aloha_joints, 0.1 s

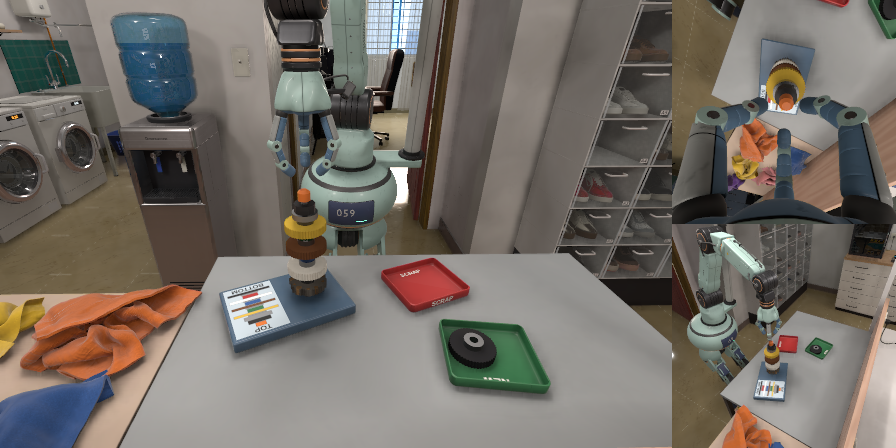R joints 13 13 90 2 68 -18, 469 -106 294, 0 0 -100, 100 8 0, 42, tips 0 -29 146, 25 14 147, -25 14 147. Torso joints 262. Base. Camera 1043 -61 480, -89 1 -46, 1 100 0
[0.228, 0.234, 1.574, 0.036, 1.184, -0.317, 0.29, 0.000, -0.029, 0.146, 0.025, 0.014, 0.147, -0.025, 0.014, 0.147, 0.262, 0.000, 0.000, 0.000]

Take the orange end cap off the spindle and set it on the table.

[0.231, 0.248, 1.571, 0.037, 1.173, -0.321, 0.25, 0.000, -0.025, 0.146, 0.021, 0.012, 0.147, -0.021, 0.011, 0.147, 0.262, 0.000, 0.000, 0.000]
